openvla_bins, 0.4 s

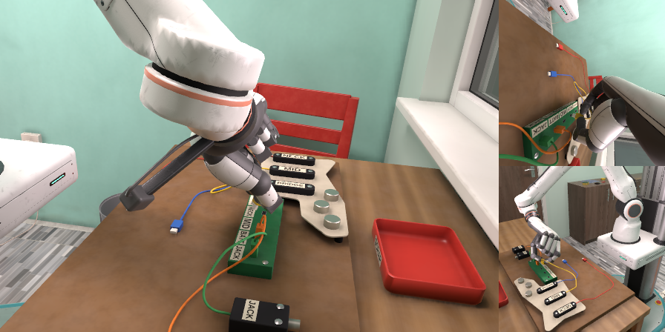R 19 42 584, 51 61 61, -43 -43 79, 0, tips 24 50 154, 26 79 157, 9 64 89, -15 60 80, -31 59 73. Base. Camera 1106, 6 -92 -40

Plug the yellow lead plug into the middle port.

128 127 125 141 180 113 0 128 128 128 128 128 128 128 128 128 128 128 128 128 128 128 128 128 128
